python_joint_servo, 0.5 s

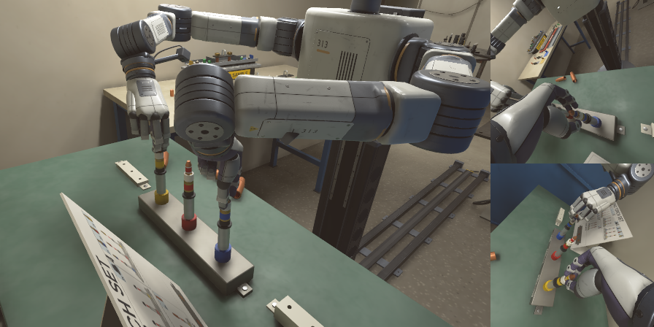R joints 94 41 -94 89 112 -57 -33, 580 -106 184, 0 0 -100, 25 97 0, 2, tips 14 37 124, 24 54 126, 7 54 125, -9 40 62, -21 39 56. L joints 90 24 -89 58 126 -100 -102, 577 127 181, 0 -1 -100, 75 66 -1, 23, tips 15 -28 124, 24 -66 125, 6 -66 125, -10 -40 66, -21 -39 60. Torso joints 688. Base. Camera 879 488 502, -60 -64 -48, -75 66 7
right.servo_j([1.637, 0.717, -1.637, 1.554, 1.960, -0.992, -0.584])
right.gripper.move(0.002)
right.move_thumb(0.014, 0.037, 0.124)
right.move_index(0.024, 0.054, 0.126)
right.move_middle(0.007, 0.054, 0.125)
right.move_ring(-0.009, 0.040, 0.062)
right.move_little(-0.021, 0.039, 0.056)
left.servo_j([1.573, 0.425, -1.552, 1.009, 2.203, -1.738, -1.779])
left.gripper.move(0.023)
left.move_thumb(0.015, -0.028, 0.124)
left.move_index(0.024, -0.066, 0.125)
left.move_middle(0.006, -0.066, 0.125)
left.move_ring(-0.010, -0.040, 0.066)
left.move_little(-0.021, -0.039, 0.060)
torso.move(0.688)
base.move(0.000, 0.000, 0.000)

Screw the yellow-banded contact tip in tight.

right.servo_j([1.856, 0.725, -1.916, 1.855, 1.296, -0.847, 0.766])
right.gripper.move(0.000)
right.move_thumb(0.017, 0.048, 0.121)
right.move_index(0.022, 0.047, 0.123)
right.move_middle(0.006, 0.049, 0.123)
right.move_ring(-0.009, 0.040, 0.058)
right.move_little(-0.021, 0.040, 0.053)
left.servo_j([1.568, 0.427, -1.553, 1.013, 2.200, -1.733, -1.781])
left.move_middle(0.007, -0.065, 0.125)
torso.move(0.692)
